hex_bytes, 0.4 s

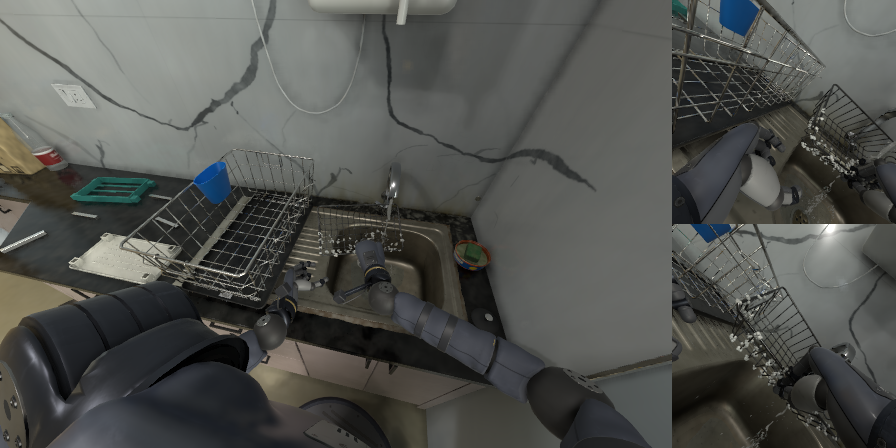R 83 580 433, 6 79 61, -22 -58 78, 0, tips 14 49 123, 21 46 124, 4 53 125, -12 47 120, -28 50 109. L -55 586 366, 77 36 53, 59 -7 -80, 35, tips 15 -12 125, 15 -82 126, 6 -44 74, -10 -40 66, -22 -39 60. Base. Head 30 46. Camera 845, 0 72 70, 100 0 0

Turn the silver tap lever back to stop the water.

7FB8DF8AC8078077F1FFF800800800802810801800800800800800800800800800800800800800800800A29800800800800800800800800800800800800800800800800800800800800
